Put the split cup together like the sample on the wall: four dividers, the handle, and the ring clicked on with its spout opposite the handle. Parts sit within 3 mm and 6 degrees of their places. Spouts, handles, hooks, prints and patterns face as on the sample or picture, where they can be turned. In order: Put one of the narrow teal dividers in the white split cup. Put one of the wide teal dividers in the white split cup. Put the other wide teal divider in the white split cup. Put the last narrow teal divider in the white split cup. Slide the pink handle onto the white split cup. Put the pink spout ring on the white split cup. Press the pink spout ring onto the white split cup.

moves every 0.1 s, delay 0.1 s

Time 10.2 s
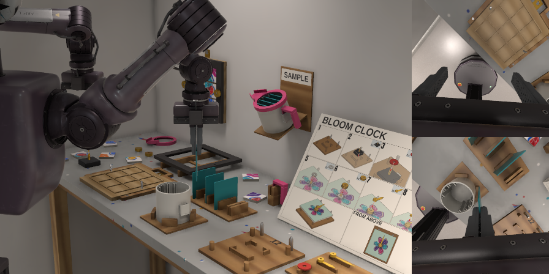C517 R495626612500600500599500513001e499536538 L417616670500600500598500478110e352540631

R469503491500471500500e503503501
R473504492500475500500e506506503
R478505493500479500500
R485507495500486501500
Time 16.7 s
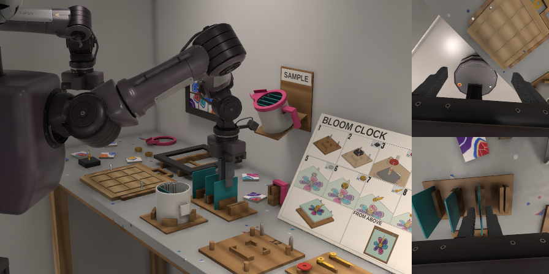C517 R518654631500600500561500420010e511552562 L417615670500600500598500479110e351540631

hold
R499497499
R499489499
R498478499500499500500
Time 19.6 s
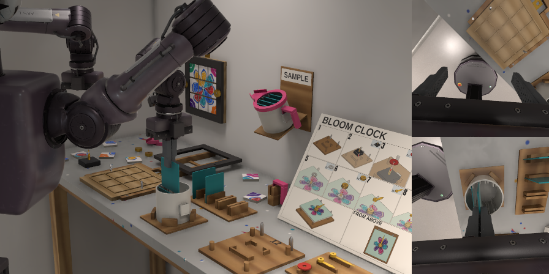C517 R481634611500600500580500560001e502538543 L417615670500600500598500479110e352540631

hold
hold
R499509499
R499518499
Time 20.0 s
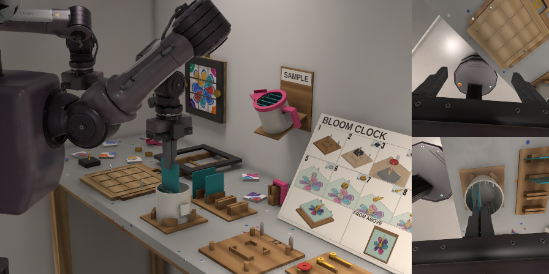C517 R481635611500600500580500560001e502539543 L417615670500600500598500479110e352540631

R499526499
R499530499
R499529499
R499525499
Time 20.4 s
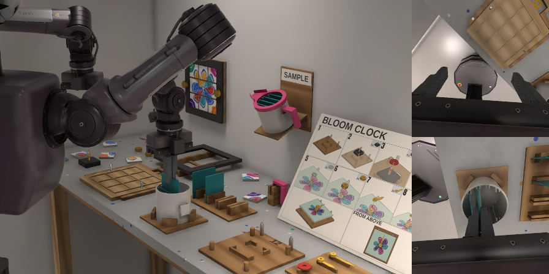C517 R481647611499600500580501560001e505542549 L417616670500600500598500479110e352540631

R499519499
R499514499500500499510
R499507499500500499507
hold
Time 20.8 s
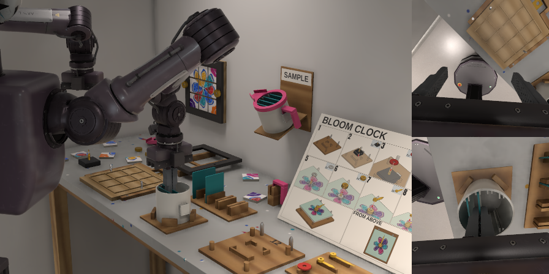C517 R481653611500600500580500560001e507544553 L417615670500600500598500478110e352540631

R499503499
hold
R499500499
R499496499
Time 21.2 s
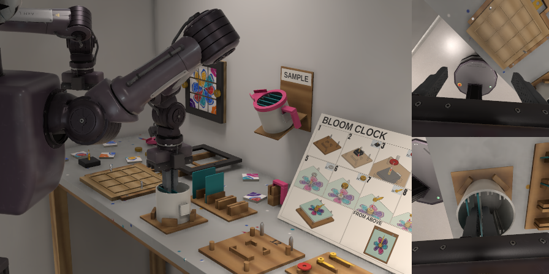C517 R481654612500600500580500560006e507544553 L417616670500600500598500478110e352540631

R499484498
R499473499
R500472503500503500500
R503477507500509500511
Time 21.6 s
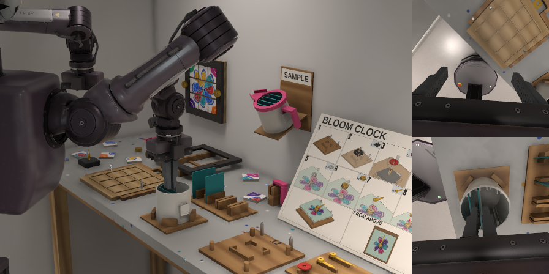C517 R482645612500600500581500558006e505541549 L417615670500600500598500479110e352540631

R508484516500519500500e494493509
R513490525500529500500
R516496531500535500500
R517499533500538500500
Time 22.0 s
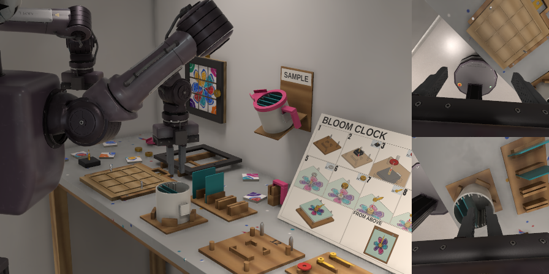C517 R487640622500600500598500522017e503540555 L417616670500600500598500479110e352540631

R517501533500539500500
R517503533501539500500
R517504533501539500500e502513530
R517504533501539499500e504518531
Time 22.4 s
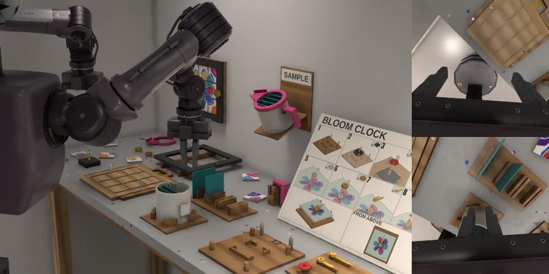C517 R495642637499600500593500464017e504543567 L417615670500600500598500478110e352540631

R516505531501537499500e504521529
R514505528501533500500e501518527
R510504520500524500500
R505501512500514500500
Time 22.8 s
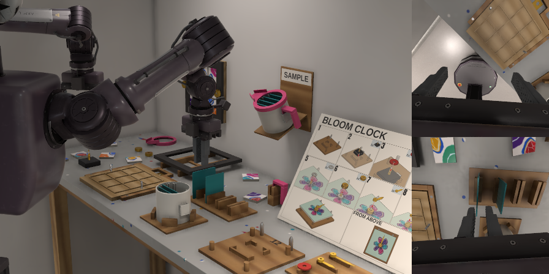C517 R502644649500600500565500424017e504550577 L417616670500600500598500479110e352540631

R501500505501507500500
hold
hold
hold
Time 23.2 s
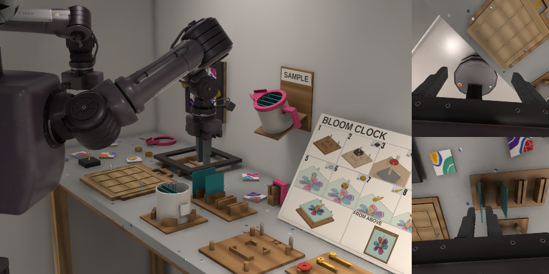C517 R503644651499600500560501420017e504550578 L417615670500600500598500478110e351540631

R500504499
R499509499500500499500
R499513499
R499515499
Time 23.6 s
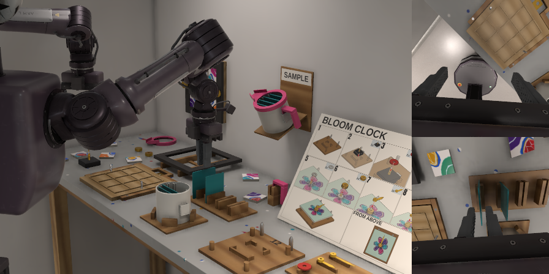C517 R503648651500600500560500420017e505552579 L417615670500600500598500479110e352540631

R499514499
R499511499500500500483
R499506499
hold
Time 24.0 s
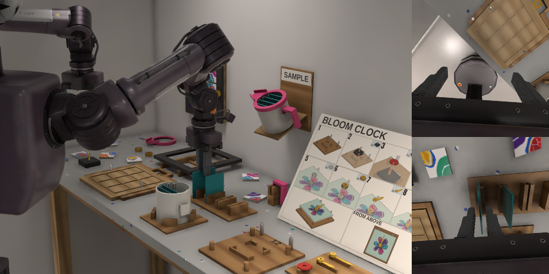C517 R503654651500600500561500420017e505554581 L417615670500600500598500478110e352540631

hold
hold
hold
R499497499
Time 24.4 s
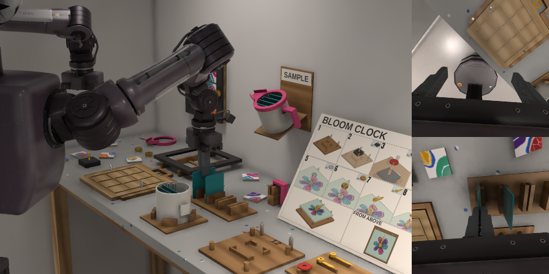C517 R503654651500600500561500420001e505554581 L417615670500600500598500478110e352540631

R499489499
R498478499500499499500
R496461496500496499500
R495448491500491500500
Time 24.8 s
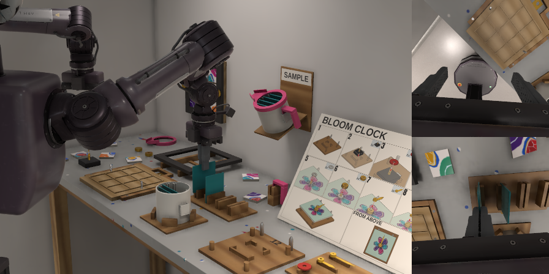C517 R503644651501600500563500422001e504550578 L417616670500600500598500478110e351540631

R490450480500478500500
R485460469500466500500
R482474464499459500500
R482487463499456500500e498488471
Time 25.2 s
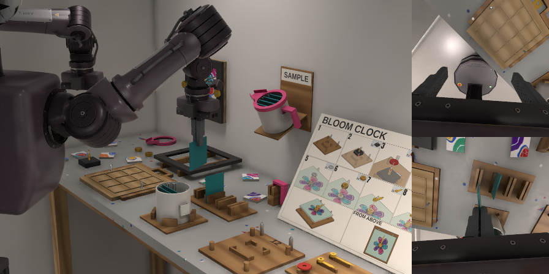C517 R497627639501600501591500458001e503542565 L417615670500600500598500479110e352540631

R482496463499456500500e497489471
R482500464499457500500e499494473
R483502467499461500500
R485503470500465500500
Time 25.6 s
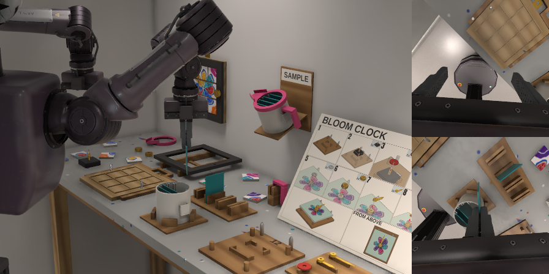C517 R490626624500600500598500520001e503540551 L417615670500600500598500479110e352540631

R487504474500469500500e500501482
R488505477499473500500e494493485
R491507484499481500500e494494492
R494509490500489500500e499499498
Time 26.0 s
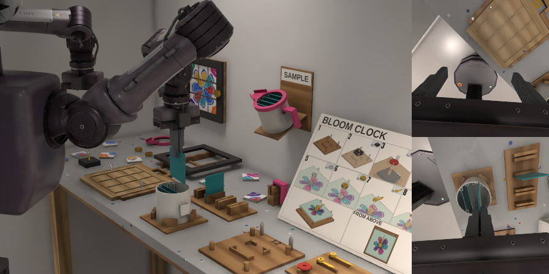C517 R485629615500600500582500557001e502539544 L417615670500600500598500478110e352540631

R497506495e501501501
Re500500503
hold
R499499499
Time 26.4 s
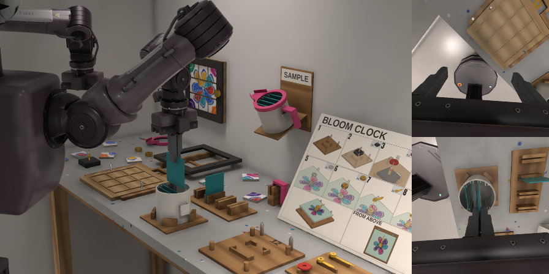C517 R485631614500600500580500560001e503539543 L417616670500600500598500478110e352540631

hold
R499501499
R499503500
R499505500
R499505499
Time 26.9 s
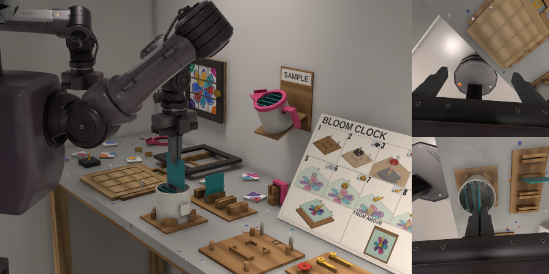C517 R485632614500600500580500560001e503540544 L417615670500600500598500479110e352540631

R499505498
R499505499
hold
R499501499
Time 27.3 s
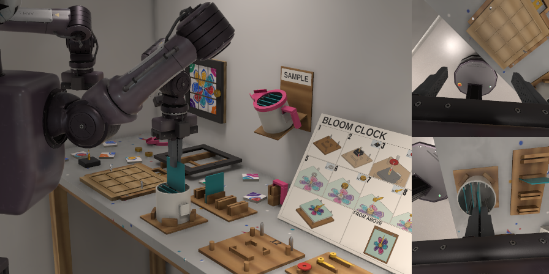C517 R485634614500600500580500560001e504540544 L417615670500600500598500479110e352540631

hold
hold
R499508499
R499518499
R499525499
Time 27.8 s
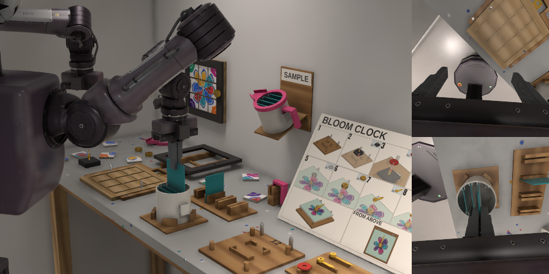C517 R485638614500600500580500560001e505541546 L417615670500600500598500479110e352540631

R499529499
R499528499
R499525499
R499520499
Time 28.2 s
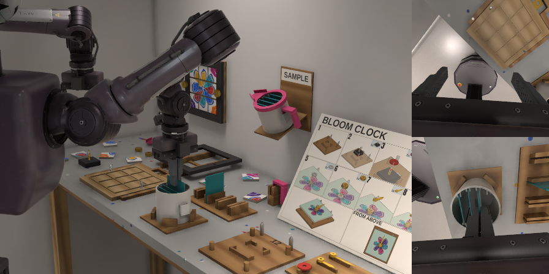C517 R485649614500600500580500560001e507545551 L417616670500600500598500478110e352540631

R499514498500500499510
R499507499500500499507
hold
hold
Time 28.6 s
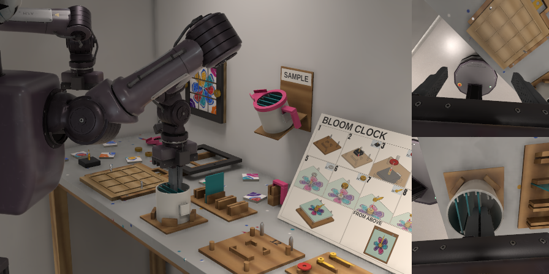C517 R485653614500600500580500560010e508546553 L417615670500600500598500479110e352540631

R500498499
R499485499
R499473499
R500472501501504500500
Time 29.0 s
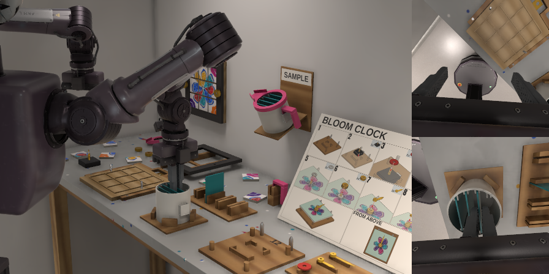C517 R485648614501600500580500560006e507544550 L417616670500600500598500479110e352540631

R503478504500509500511
R510485511500519500500
R516490518500529500500
R520495521500535500500
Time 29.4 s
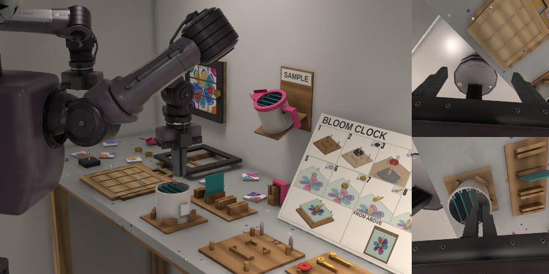C517 R489640619500600500594500535007e506543550 L417615670500600500598500479110e352540631

R521499522500537500500
R520501522500539500500
R520503522500539500500
R521504522501539500500
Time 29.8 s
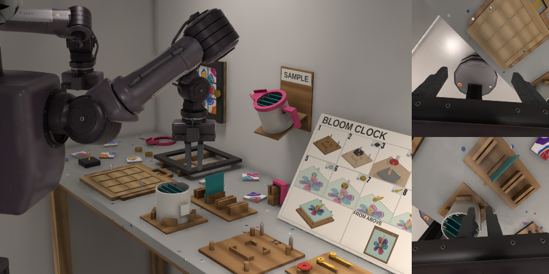C517 R499641629500600499597500478017e507545559 L417615670500600500598500478110e352540631

R521505522501539500500
R519505521500536500500
R517504519500532499500
R512503514501524499500
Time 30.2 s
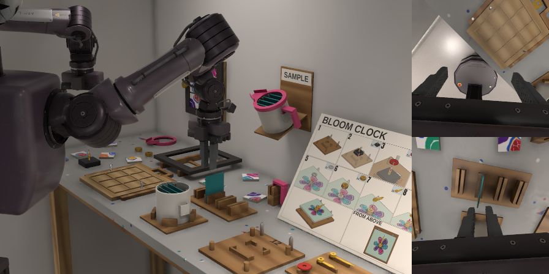C517 R508644638500600499572500430017e507548567 L417615670500600500598500478110e352540631

R507502508501515500500
R503500503501507500500
hold
hold
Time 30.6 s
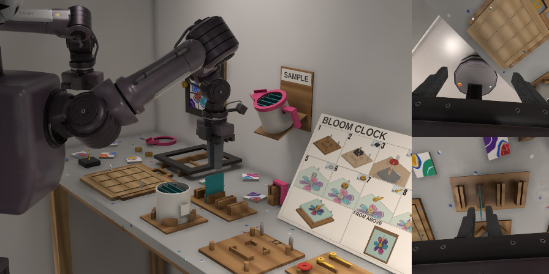C517 R511644641500600500561500421017e507549569 L417615670500600500598500478110e351540631

hold
R498504499
R498510499
R499514499
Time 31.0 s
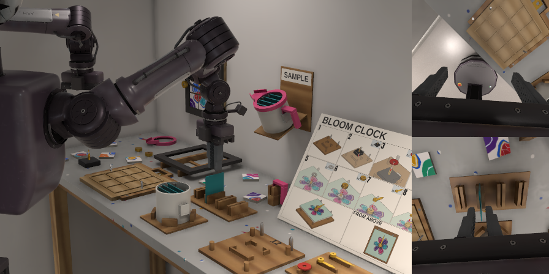C517 R510647641500600500561500421017e507550570 L417615670500600500598500479110e352540631

R499515499
R499513498499501500500
R499510499500501500483
R499506499500500500500
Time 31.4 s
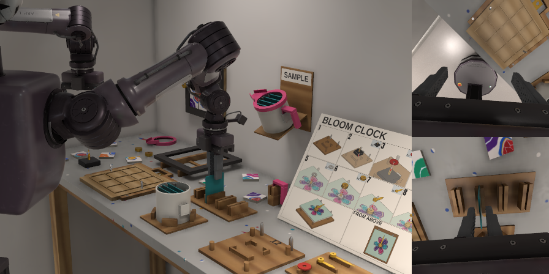C517 R511653641500600500560500420017e508552571 L417615670500600500598500478110e352540631

hold
hold
R498497499
R499489499
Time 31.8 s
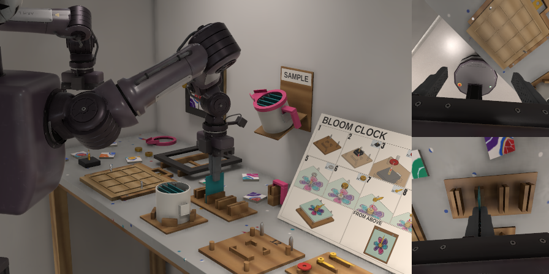C517 R510653641500600500561500420001e508552572 L417615670500600500598500478110e351540631

R499478499
R497464498500498499500
R495454495500493500500
R490453490500483500500
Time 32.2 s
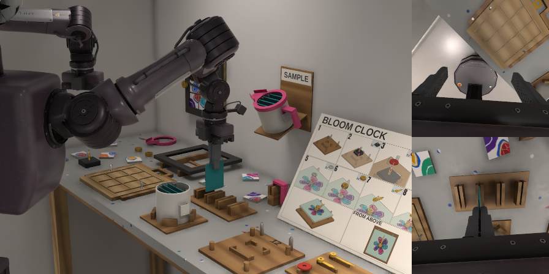C517 R510639640500600500564500423001e506547567 L417615670500600500598500478110e351540631

R486459484500473500500
R482471480500466500500e491482482
R480483478500463500500
R480492477499461500500
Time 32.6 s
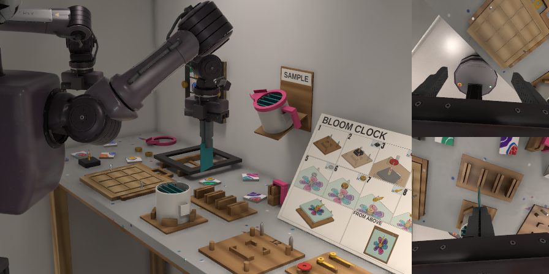C517 R503626632500600501592500462001e503539558 L417615670500600500598500478110e352540631

R480497478499461500500
R481500479500463500500
R482501480500465500500
R483502482500468500500
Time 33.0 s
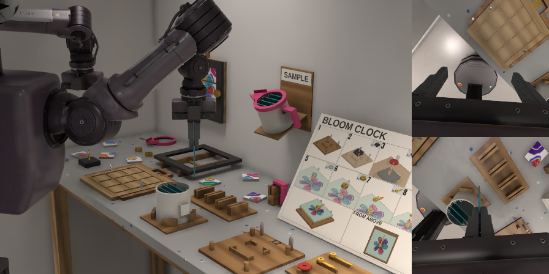C517 R495626624500600500598500518001e503538550 L417616670500600500598500479110e352540631

R485503484500471500500
R487504485500475500500
R489505487500479500500
R492507491500486500500
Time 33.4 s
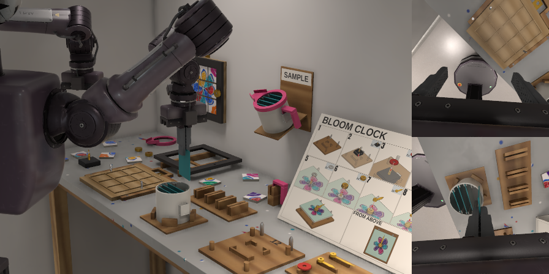C517 R489628617500600500584500554001e503539545 L417615670500600500598500479110e352540631

R495508495499493500500
R497505498500497500500
hold
hold
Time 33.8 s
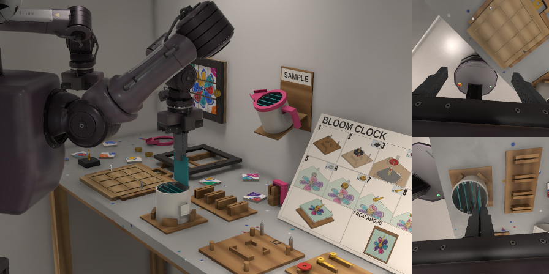C517 R488631617500600500580500560001e504540545 L417616670500600500598500479110e352540631

hold
R499501499
R499503499
R499504499
R499505498
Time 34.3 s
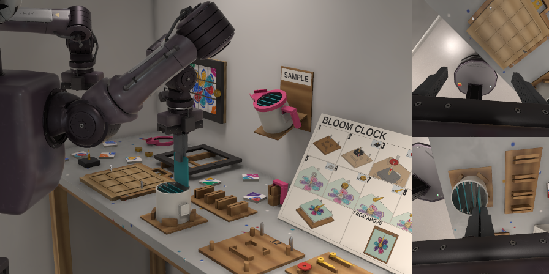C517 R488632616500600500580500560001e504540545 L417615670500600500598500479110e352540631

R499506498
R498505499
R498503499
hold
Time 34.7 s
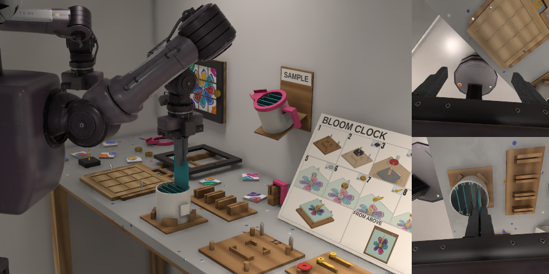C517 R488634616500600500580500560001e505541546 L417615670500600500598500479110e352540631

hold
hold
R499507499
R499516499
